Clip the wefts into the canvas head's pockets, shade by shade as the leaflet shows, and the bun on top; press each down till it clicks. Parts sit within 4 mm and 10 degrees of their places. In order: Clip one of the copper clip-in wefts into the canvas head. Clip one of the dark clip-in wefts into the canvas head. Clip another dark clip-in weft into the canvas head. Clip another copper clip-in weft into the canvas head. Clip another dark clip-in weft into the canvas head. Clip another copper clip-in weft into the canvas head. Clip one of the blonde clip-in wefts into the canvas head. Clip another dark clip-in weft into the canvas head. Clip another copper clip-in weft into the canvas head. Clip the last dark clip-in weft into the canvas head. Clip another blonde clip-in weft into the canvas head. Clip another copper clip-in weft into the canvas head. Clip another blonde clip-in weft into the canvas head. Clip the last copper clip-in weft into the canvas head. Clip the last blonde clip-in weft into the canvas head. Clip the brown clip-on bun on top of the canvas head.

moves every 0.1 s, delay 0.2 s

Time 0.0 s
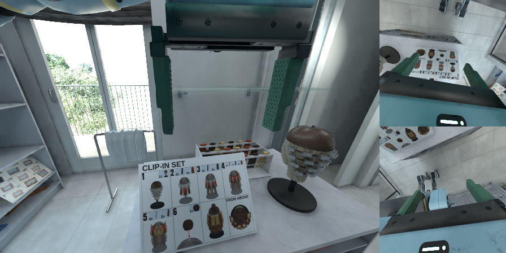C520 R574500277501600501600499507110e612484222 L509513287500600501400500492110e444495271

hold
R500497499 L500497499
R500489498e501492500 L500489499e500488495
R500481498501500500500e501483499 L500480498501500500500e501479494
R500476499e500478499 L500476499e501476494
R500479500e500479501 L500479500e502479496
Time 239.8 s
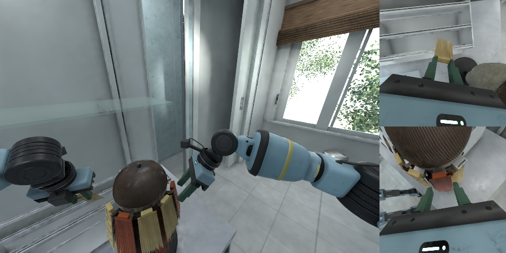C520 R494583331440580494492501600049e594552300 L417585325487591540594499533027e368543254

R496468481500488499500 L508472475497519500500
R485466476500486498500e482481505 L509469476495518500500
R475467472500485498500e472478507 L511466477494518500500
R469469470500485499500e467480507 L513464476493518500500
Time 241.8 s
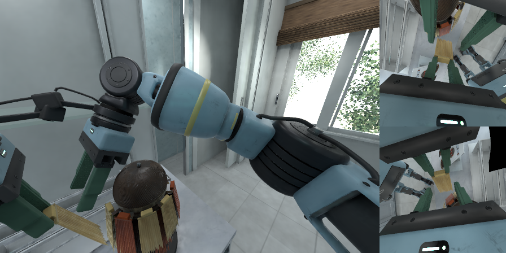C520 R454547294464585461426500567054e542529298 L445550286516597517575499434027e371527252

hold
R497506498500499500500
R495511495499499500500
R494514493
R494513493
R495511494
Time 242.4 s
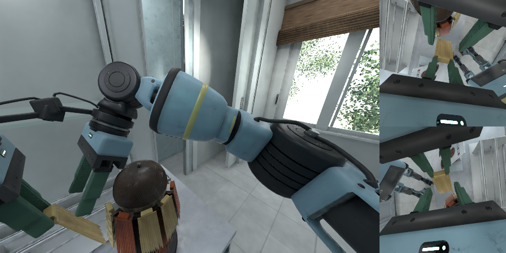C520 R453550294465585460426501567054e541530298 L445550286516597517575499434027e371527252

R496509495
R497507497
R498505498
hold
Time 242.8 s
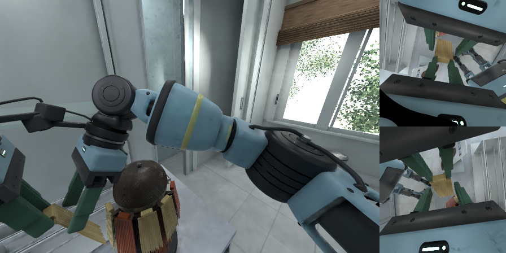C520 R450555291465584460426501567054e541534299 L445550286516597517575499434027e371527252

hold
R501500500500500500479
hold
hold
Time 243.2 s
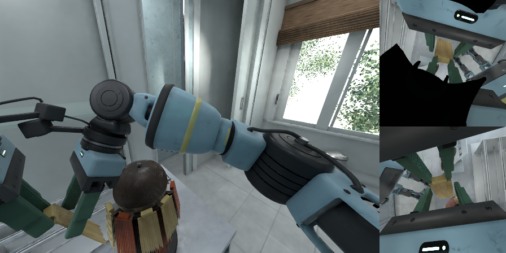C520 R450556290465584460426501567054e541534299 L445550286516597517575499434027e371527252

R500500500
hold
hold
L500500500501500500514
L500500500501500500512
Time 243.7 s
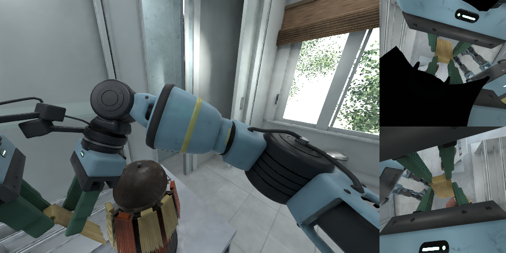C520 R450556290465584460426501567046e541534299 L445550286516597517575499434027e371527252

hold
hold
R502501502 L499496500
R506502505 L498491499
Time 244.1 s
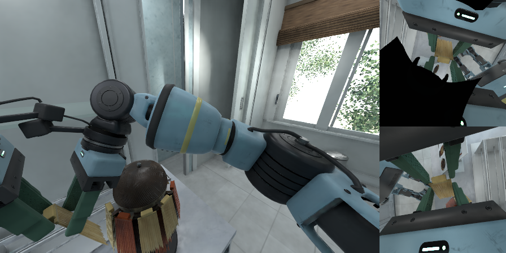C520 R450556290465584460426501567046e541534299 L445550286516597518575500434039e371527252

R512504507499499501500 L494486497500497500500
R520505505497499503500e523508508 L487483497500492500500
R530506501495500504500e537511510 L479486498501488500500
R539509496495501504500 L472493500502484499500
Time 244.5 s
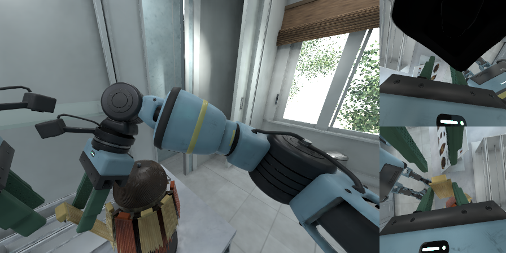C520 R454557293464584459425501566046e543535300 L443545285515597518577500437039e371526251

R546513497496502502500 L468503503503481498531
R549515502499505500500 L465514506504481498500
R550517510502507498500e552511499 L463526512506482498500
R547517520503507497500e547505495 L462536518508483498500e483527465
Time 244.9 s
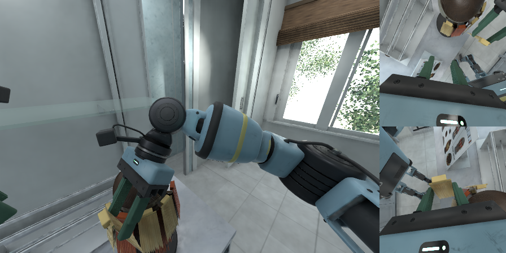C520 R474563292458580456428501570046e569544304 L429545286512596526592499461056e364531240

R542515532502507497500 L462542522508482498500
R536512540500506499500 L462544525508482498500
R529512546498504502500 L463543527507479499500
R523510550497502504500e509511498 L462541527506475500500
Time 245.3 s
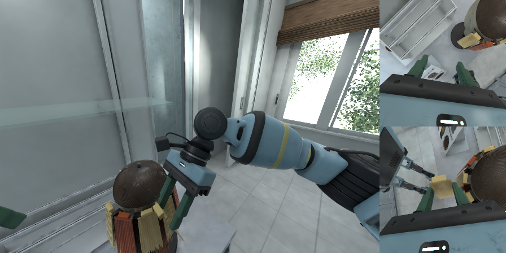C520 R491568302457582463435501576046e583546303 L414560294507592538599499483070e358540229

R516509551496501505500e497509501 L464537525504473501500
R509510551496500506500e484509505 L465533522503472501500
R502512549496499505500e473508506 L467528518501472501500
R495513545497500504500e465504507 L470523513500472500500
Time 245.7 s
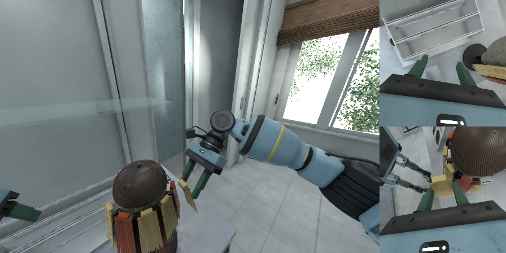C520 R500573324450577459437501578046e587551302 L398577305492589544598499521070e356547223

R488514539498500503500e458501505 L473520509499473500500
R482514532499501502500e454499503 L472520506498473499500
R477513523500502502500 L471519504497472498500
R476511513500502501500 L471518501496471496500
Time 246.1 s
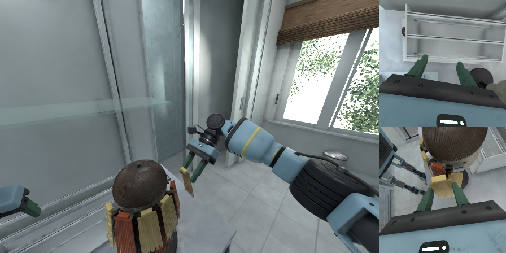C520 R496579344445571455437501578046e567553305 L383588310474590534578499563070e357549227

R479507505500502500500 L471516499496471495500
R485503500 L471515497496472494500
R491501499 L471514495496473492500
L471513493497473491500
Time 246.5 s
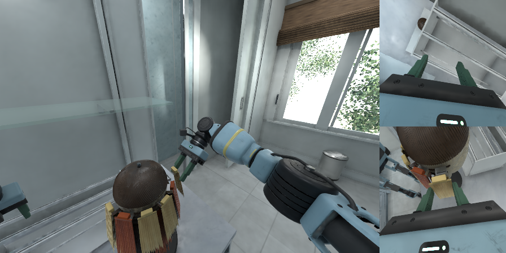C520 R488583347444570456439501579046e556553304 L370596310470594516544499590070e358550231

L470513491497473490500
L469513490498473488500
L469513489500474487500
L467513488501474487500
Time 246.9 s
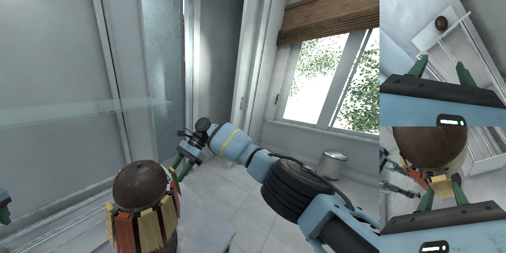C520 R487583347444570456439500579046e555553304 L359601307480598502509499600070e358551230

L467515488502475487500
L466519489504475486500
L466523491506475486500
L469526495506477488500
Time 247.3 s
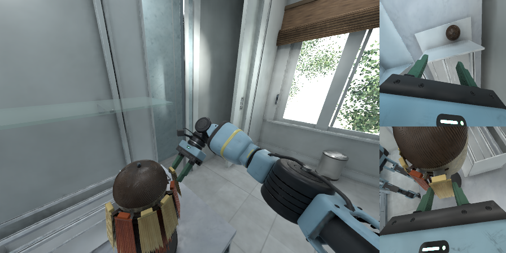C520 R487583347444570456439500579046e555553304 L343608301504600502466499594070e357553225

L473529499506479490500
L479532504505483493500e501504508
L484533506504486495500
L491527508503491498500
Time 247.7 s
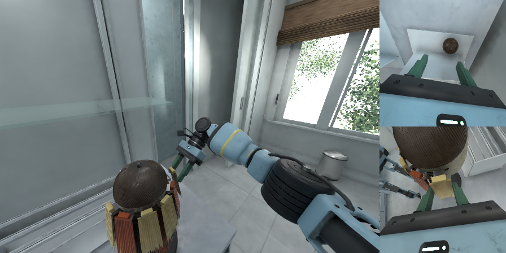C520 R487583347444570456439500579046e555553304 L332619300516598513440500580070e357555225

L496523505502495499500
L500515504
L500509502500499500500
L500504501
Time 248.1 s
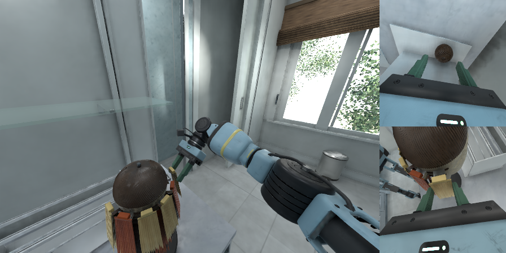C520 R487583347444570456439500579046e555553304 L328630303519597518431499572070e358558229

hold
L501500500
hold
hold
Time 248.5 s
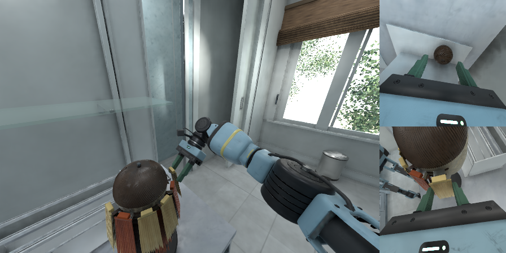C520 R487583347444570456439500579046e555553304 L328632303518597518431500572070e358559231

hold
R499500499 L500501501
R498500499 L500504501
R497501498 L501506501
R496500497 L501506501
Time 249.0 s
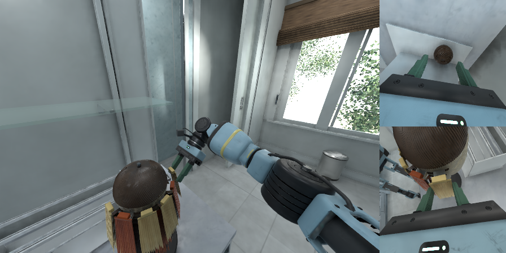C520 R487583347444570456439500579046e555553304 L328632303518597518431499572070e358559231

R496500497 L501505501
R497500497499500499500 L501505502
R497500497 L501505502
R498500498500500500500 L501505502
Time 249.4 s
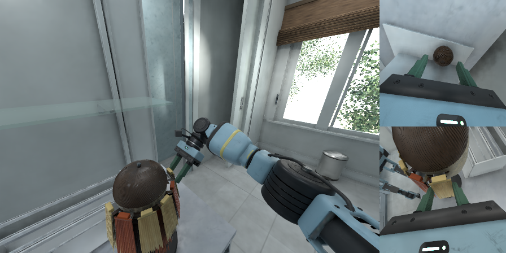C520 R485583346444570456439501579046e555554304 L329635304518597518431500572070e358560232

R499501499 L501506501
R500502500 L501506501
R500502500 L501505501
R500502500 L501505501
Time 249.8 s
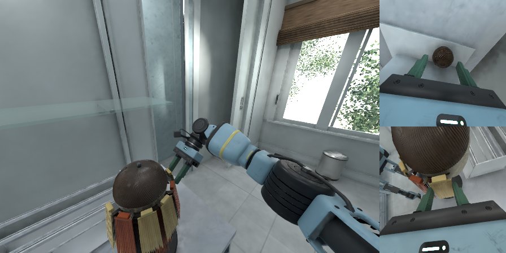C520 R485583345444570456439501579046e555554304 L329638305518597518431499572070e359561233

R500502500 L501505501
R500503500 L501505501
R500504500 L501506501
R500504500 L501506501
